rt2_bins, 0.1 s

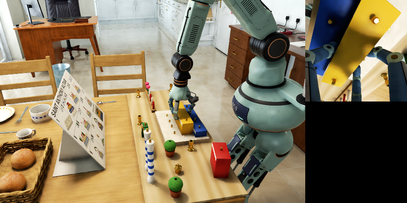R 359 -5 83, 2 -2 -100, 100 -1 2, 52, tips 0 -46 147, 22 15 145, -25 16 145. Base. Camera 636 922 663, -15 -87 -47, -98 18 -2

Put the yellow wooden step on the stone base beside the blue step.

0 128 128 128 128 128 128 157 128 124 128 130 131 128 126 130 128 128 128 128
